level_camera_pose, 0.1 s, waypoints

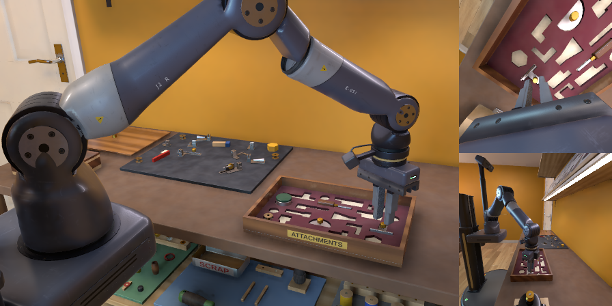R 288 473 777, 0 100 0, -54 0 84, 17. Base. Camera 515, -2 38 92, 100 6 0
R572618444500600500446500584017 B500500500

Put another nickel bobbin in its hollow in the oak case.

R571614448500600500446500584031
